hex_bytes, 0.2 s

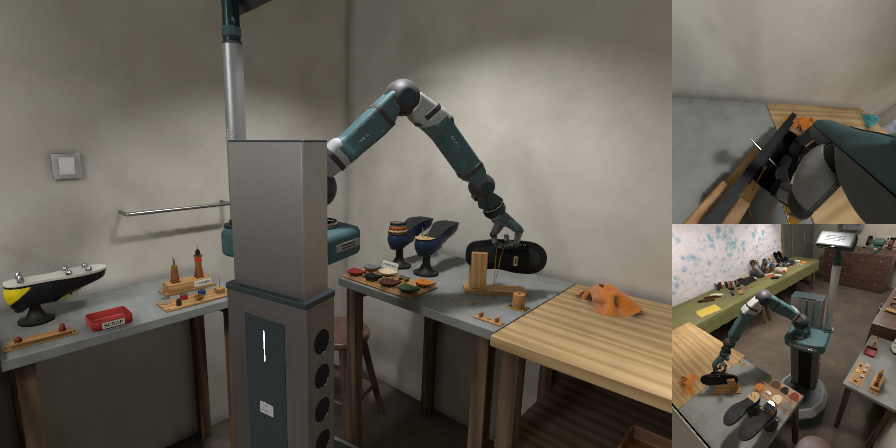R 531 343 1315, -7 97 22, 99 10 -10, 0, tips 18 39 106, 19 51 108, 7 44 67. Base. Camera 495, 0 19 98, 100 0 0

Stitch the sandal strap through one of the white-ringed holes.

8087FB7DB800800800FFF8008008008008008008008007F4800800800
